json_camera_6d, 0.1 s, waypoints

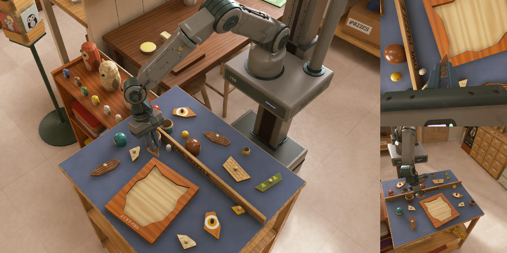R -124 65 1275, 22 80 57, -77 49 -40, 11. Camera 1144, 1 -63 -78
{"arm": {"position": [-0.124, 0.065, 1.275], "rotation": [0.597, 0.351, -0.721, -0.773, 0.493, -0.399], "gripper": 0.011}}

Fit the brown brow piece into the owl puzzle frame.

{"arm": {"position": [-0.101, 0.108, 1.248], "rotation": [0.861, 0.080, -0.502, -0.402, 0.712, -0.576], "gripper": 0.000}}
